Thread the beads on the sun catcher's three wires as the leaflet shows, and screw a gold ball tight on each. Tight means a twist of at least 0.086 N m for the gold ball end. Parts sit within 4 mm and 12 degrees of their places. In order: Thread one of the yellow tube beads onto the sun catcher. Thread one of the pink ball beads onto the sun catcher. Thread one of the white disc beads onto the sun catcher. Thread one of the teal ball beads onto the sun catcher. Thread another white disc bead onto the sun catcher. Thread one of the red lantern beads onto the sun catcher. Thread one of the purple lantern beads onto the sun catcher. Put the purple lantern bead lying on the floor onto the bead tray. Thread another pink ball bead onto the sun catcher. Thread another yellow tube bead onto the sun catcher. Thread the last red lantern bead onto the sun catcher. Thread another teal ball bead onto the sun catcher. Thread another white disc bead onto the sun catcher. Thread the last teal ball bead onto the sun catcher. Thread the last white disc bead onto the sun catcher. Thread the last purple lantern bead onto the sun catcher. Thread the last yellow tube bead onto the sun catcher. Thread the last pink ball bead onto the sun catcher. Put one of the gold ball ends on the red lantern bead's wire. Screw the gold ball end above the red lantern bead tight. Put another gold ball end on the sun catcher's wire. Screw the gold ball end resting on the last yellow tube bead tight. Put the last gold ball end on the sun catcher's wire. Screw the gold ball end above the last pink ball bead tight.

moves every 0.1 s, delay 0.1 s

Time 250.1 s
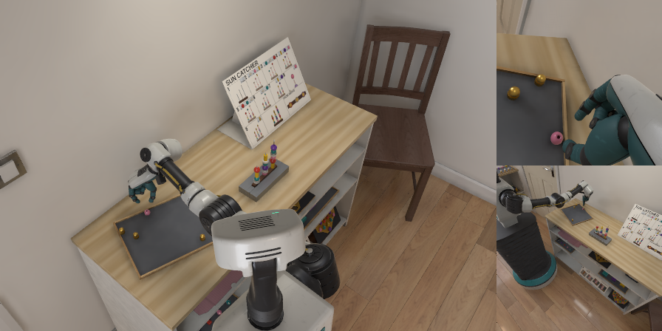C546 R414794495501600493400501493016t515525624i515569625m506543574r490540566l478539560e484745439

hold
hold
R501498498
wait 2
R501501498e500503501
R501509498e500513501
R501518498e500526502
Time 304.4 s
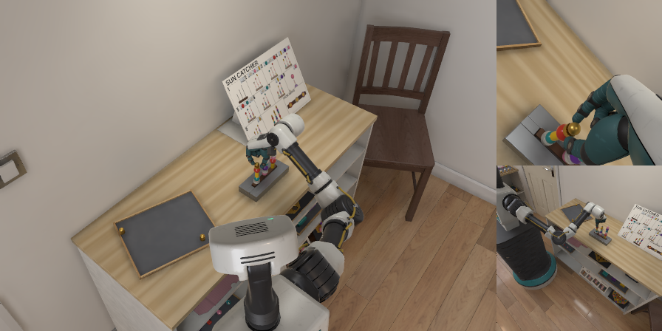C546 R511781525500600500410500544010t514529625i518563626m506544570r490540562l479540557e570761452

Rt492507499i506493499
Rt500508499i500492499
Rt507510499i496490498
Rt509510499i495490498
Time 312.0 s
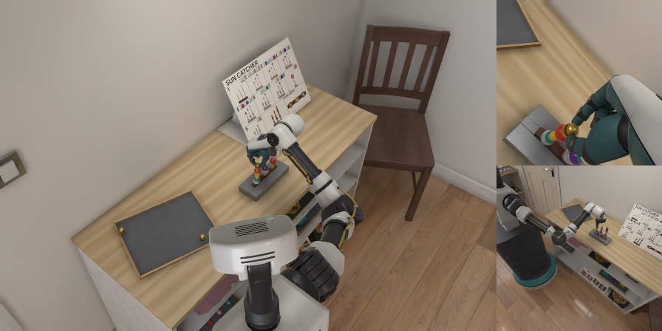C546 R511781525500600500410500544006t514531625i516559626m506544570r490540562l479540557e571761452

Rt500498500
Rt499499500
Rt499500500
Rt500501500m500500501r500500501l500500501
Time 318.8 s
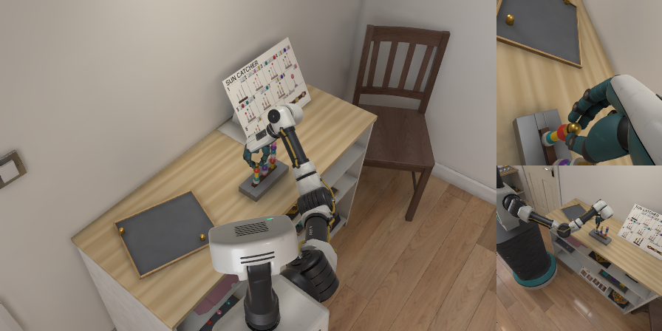C546 R510781525500600500401500490012t515533624i524560625m506559626r490540566l479539559e553759458

Ri500495500
Rt500504499i500498499m500496499
Rt501510498i499496498m500493498r500500497l500500498
Rt501511497i499496498
R500497498500504500500t501511497i499495498l501500497
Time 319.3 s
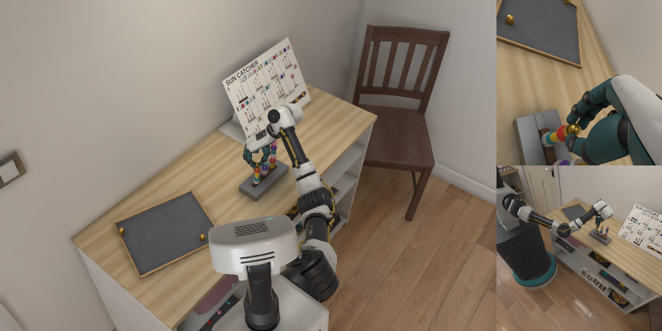C546 R510781525500600500401500490010t515533624i524558626m506558625r490540566l479539559e553759458

R500497498500512500500t501512496i499494497m499494497r500500497
R500498498500519500500t502514495i498493497m499492496l501501498
R501498498500522500500r500500497l500500498
R500498498500522500500t503514495r500500497l500500498
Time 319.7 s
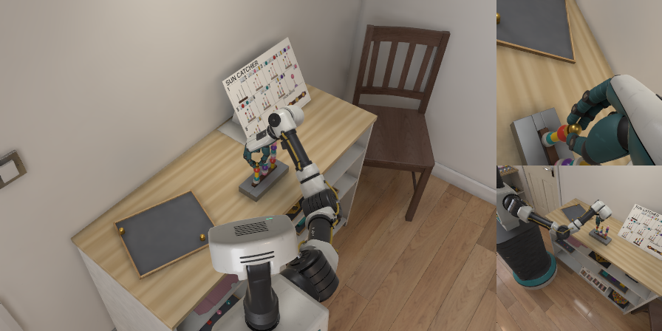C546 R510781525500600500400500504008t514535624i524557625m506559625r490540562l479540556e558761457

R500497498501522500500t504516495i499493498m500491496l500500498
R500498498501521500500m500490496r500501497l500501498
R500498498500521500500l500501498
R500498499500522500500t505517494l500501498
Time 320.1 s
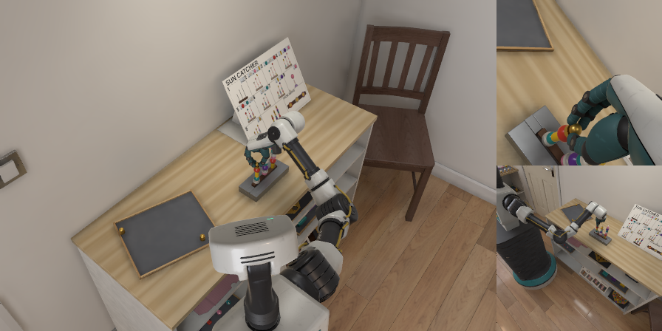C546 R511781525500600500406500534008t513535624i524556625m506559625r491540559l479540553e568761453

R500498499500522500500r499501498
R501498498500522500500t505514496i499495498m499490496l500501499
R500498498500521500500
R500497499500518500500
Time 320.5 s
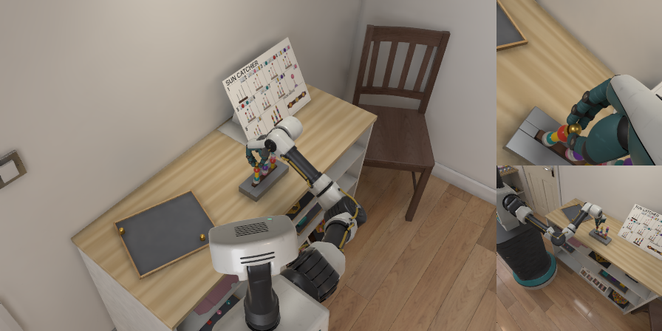C546 R510781525500600500420500560008t513535624i524556625m507559626r490542556l478541551e573761450

R500498498500513500500t506515495m499490495r500502499
R500498498500510500500
R500498498500508500500t506516494i498493497m500489494
R500498498500507500500t507518493i498492497m500488494
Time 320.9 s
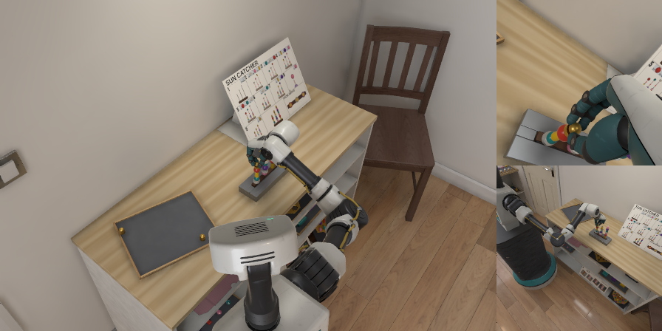C546 R511781525500600500434500575007t513536624i524557625m506558626r490543556l478542551e574763449

R500498499500507499500t507520492i497491496m500487493
R500498499500510499500
R500498498500516500500
R500498498500520500500
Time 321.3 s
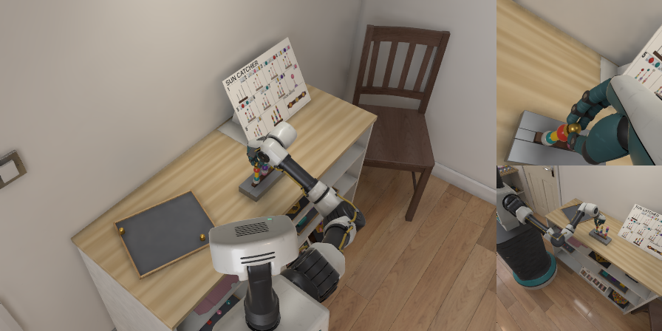C546 R510781525500600500443500582007t513536624i524557625m507559625r490543556l478542551e572766449

R500498498500521500500
R500498499500521500500t508518493i498492497
R500498498500522500500t508520492i498491497
R500498498500519500500
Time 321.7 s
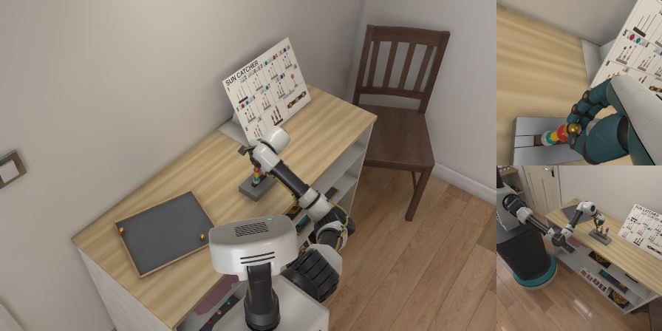C546 R511781525500600500464500593007t513536624i524557625m507559625r490543556l478542551e565772448

R500498498500513499500
R500498499499509499500t509520492m498486492
R500498498500499500500
hold
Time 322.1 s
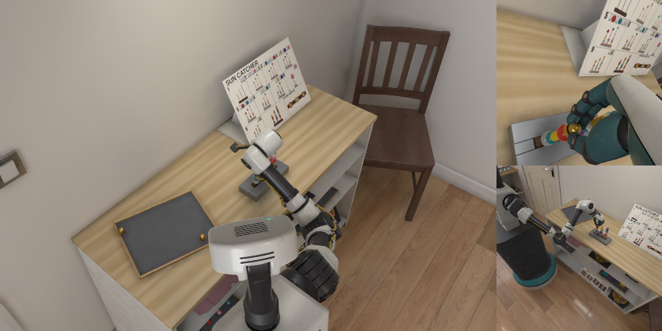C546 R510781525500600500488500599007t513536623i524557625m507559625r490543556l478542551e556777448

hold
hold
hold
Rt508517494m501489495
Rt503507498i499496499m501495498
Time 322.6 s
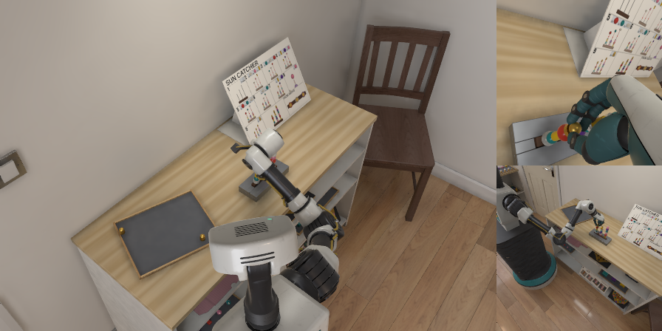C546 R510781525499600500484500599006t513536623i524557625m504558625r490543556l478542551e558776448

Rt500499500i500501500m500501500
Rt499497500i500503500m499503500
Rt500495500i500505500m499505500
Rt501494500i500507500m500507500r500498504l500498502
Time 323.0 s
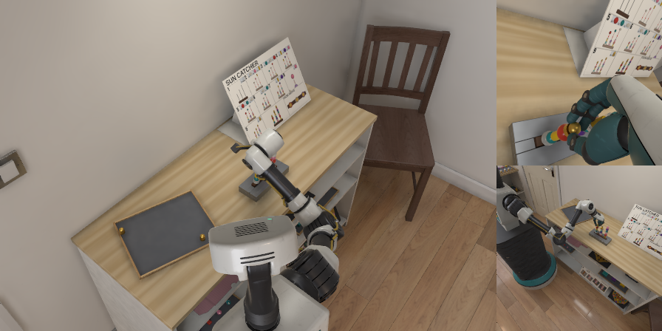C546 R510781525500600500484500599010t513534624i525559625m505559625r490543556l478542551e558776448

R500498499t502495500i499506500m501505500l501498503
Rr500498507l501498506
Rm501501500r500500504
Rt500500501r500500504
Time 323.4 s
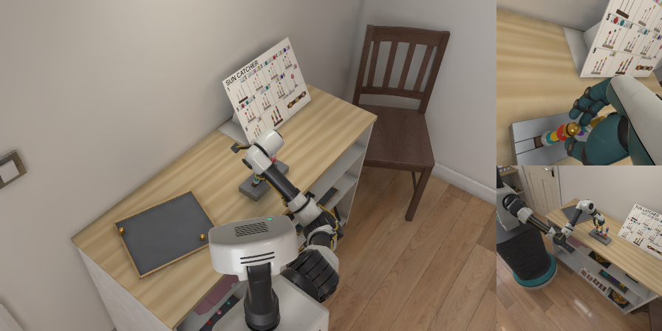C546 R510781525500600500484500599022t514529624i524565625m505565625r490541559l478540553e558776448

Rl500500502
Rr500500502l500500502
Rr500500502
hold
R500495498r500499501l500500501
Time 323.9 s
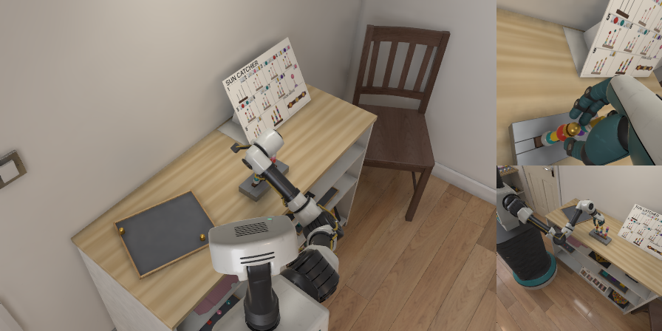C546 R510781525500600500484500599023t515528625i523566625m506566625r490541565l479539559e558776448

R499487497r500499501
R495481493
R488482484
R484490478
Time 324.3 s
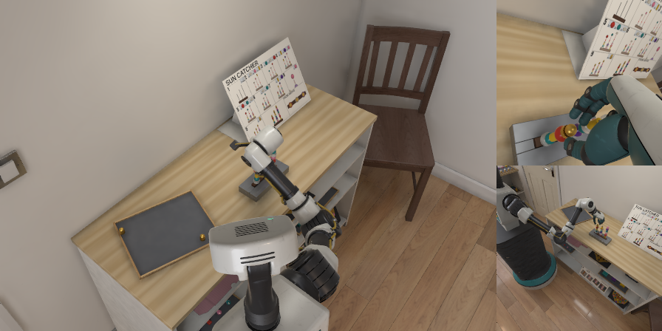C546 R510777524500600500484500599023t515528625i523566625m506566625r490540566l478539560e556775449

R484498479
R489503485
R495502492
hold
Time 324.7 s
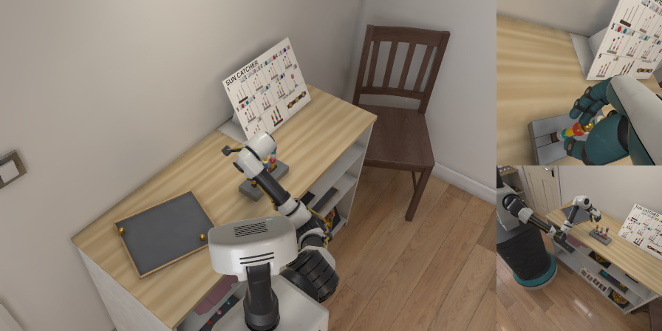C546 R504776517500600500484500599023t515528625i523566625m506566625r490540566l478539560e550779448

R500498498
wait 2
Rt500497500i500504501m500498499
Rt500486502i498516503m499487489
Rt500472501i497527501m499481473
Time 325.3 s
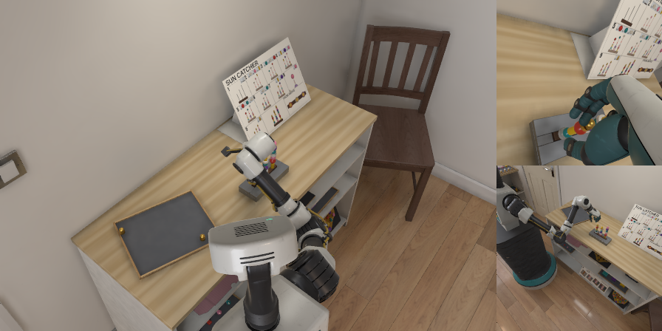C546 R504776516500600500484500599025t514527625i523568626m506564624r490540566l478539560e550780447

Rt501466499i494531498m500481457
Rt501472497i495524496m501490465
Ri495514497m501498481
Rm501499494
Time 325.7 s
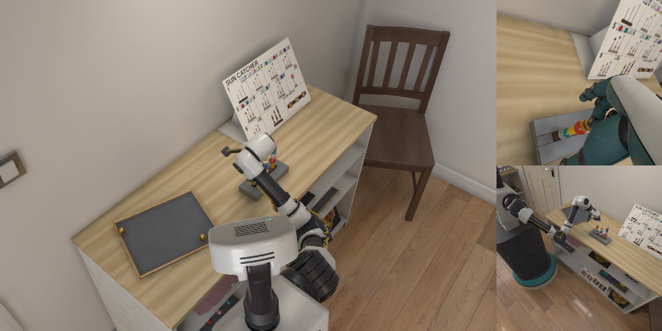C546 R504776516500600500484500599066t515492624i518603625m506543581r490540566l478539560e550780447

Rm500500495
hold
Rm500501497
hold
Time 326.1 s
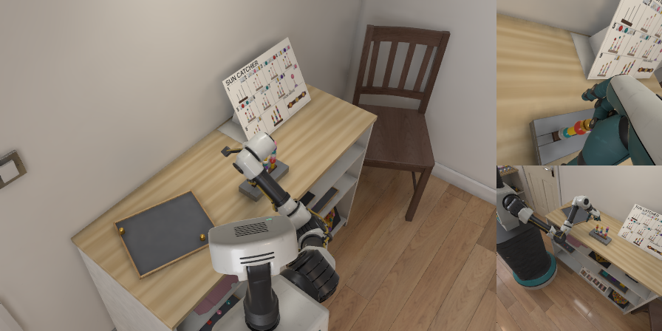C546 R504776516500600500484500599071t516488623i516604624m506543574r490540566l478539560e550780447

R498499497t499516501i499488501
R494501492500498500500
R490504487500495500500t500515501i500487501
R488506483500493500500t500512500i500490500
R485508479500492500500t500514500i500489500
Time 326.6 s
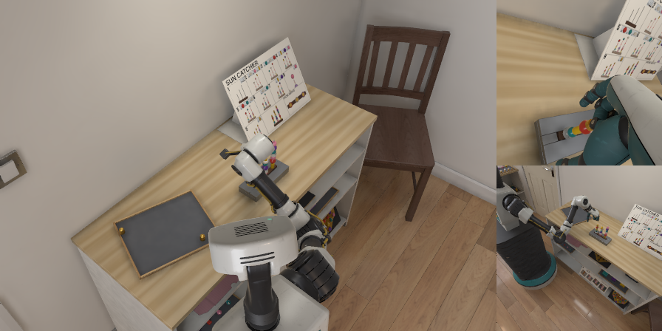C546 R502777514500600500481500598049t515503624i515592626m506544574r490540566l478539560e549781446

R482509475500491500500t500513500i500490500
R479510473500490500500t500511500i500490500
R478512472500489500500t500509500i500488500
R478512471500488500500t500508500i500488500
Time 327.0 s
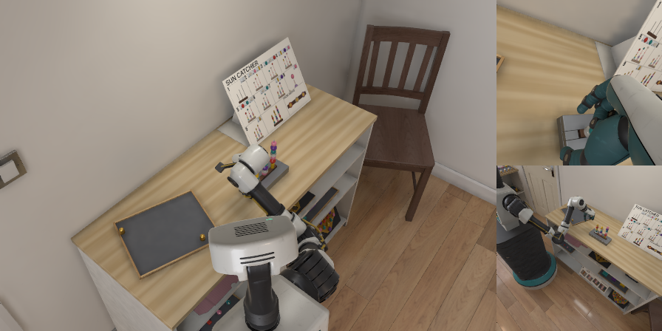C546 R495782505500600500470500595029t515518625i515579626m506544574r490540566l478539560e546787441

R479512471500488500500t500502499i500494499m500500499r500500499l501500499
R479511472500489500500t500502500i500496500m500500501r499500500l501500500
R478512471500489500500t500502499i500495499m501500500r500500499
R478512471499489500500t501507499i501491498m500500498r500500498l500500498
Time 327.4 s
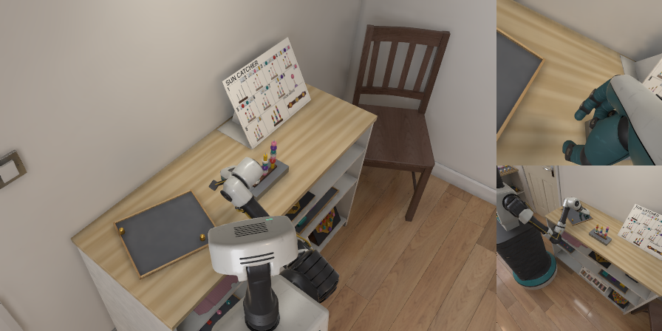C546 R486787495500600501455499589018t515524624i515569625m506544574r490540566l479539559e539795434

R478512471500489500500t500501500i500498500m499500500r501500500l500499500
R478512472500489500500t500503499i500497499m500500499r500500499l500500499
R478512471500489500500t499498501i499505501m500500502r500500502l500500501
R479511472500489500500t500499501m500500501
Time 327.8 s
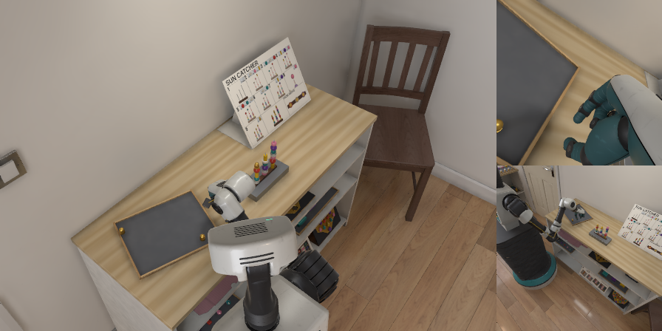C546 R477793484500600500442500581011t515527624i516564625m506543573r490540565l479539559e528801423

R481510474500490500500t500498501r500500501
R483509477500491500500
R486508480500492500500
R488506483500493500500
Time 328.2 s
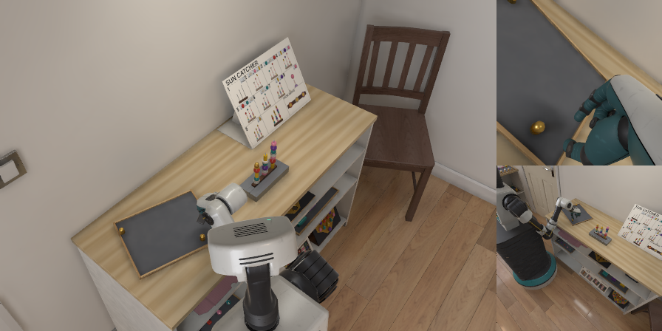C546 R469797474500600500431500572014t515526624i515567625m506543574r490540566l479539559e518805411

R490504486500495500500
R492502490500496500500
R496501494
hold
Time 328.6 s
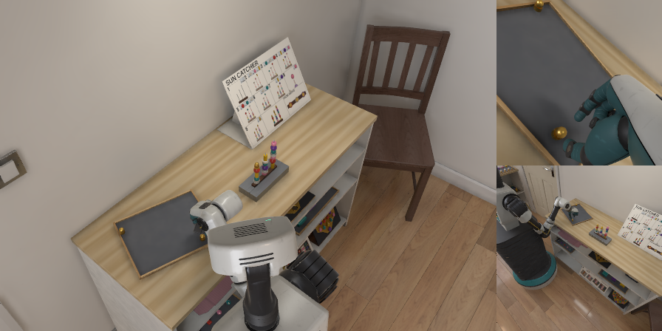C546 R465800468500600500425500566014t515526624i515567625m506543574r490540566l479539559e513805404

hold
hold
R500505499
R500512500
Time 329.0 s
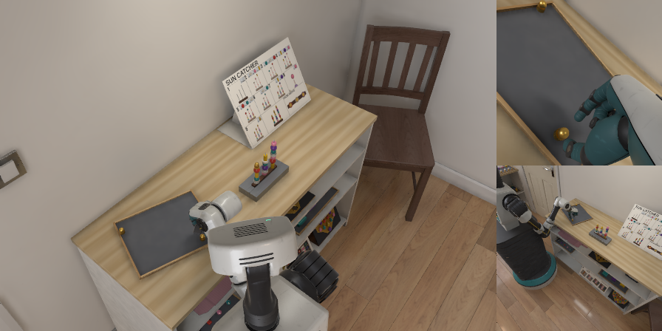C546 R464800468500600500425500566014t515526624i515567625m506543574r490540566l479539559e513805404

R500516499
R500515499t500506500i500496500
R500510499
R500505499t500506500i500495500
